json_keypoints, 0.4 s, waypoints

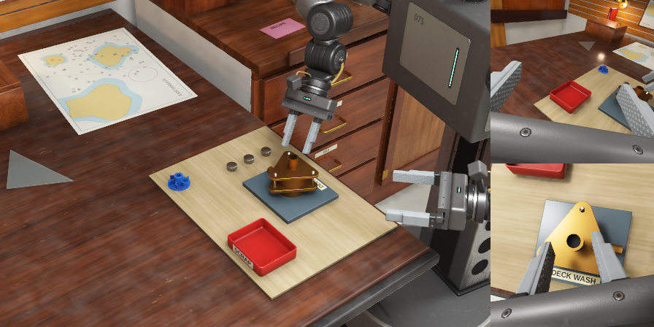R 486 6 138, 47 30 -83, 54 -84 0, 43. L 481 352 256, 74 -66 -11, -67 -74 -5, 110. Base. Camera 1146 1081 1065, -35 -71 -62, -90 44 1
{"right": {"points": [429.2, -30.8, 237.8, 468.6, 32.2, 138.4, 502.7, -20.9, 138.3]}, "left": {"points": [391.8, 430.7, 268.3, 437.7, 303.2, 252.3, 524.4, 399.8, 258.9]}, "base": [0.0, 0.0, 0.000]}

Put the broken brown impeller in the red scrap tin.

{"right": {"points": [440.1, -25.1, 199.8, 479.4, 38.0, 100.4, 513.5, -15.2, 100.2]}, "left": {"points": [392.4, 430.7, 268.1, 438.2, 303.2, 252.1, 525.0, 399.9, 258.7]}}
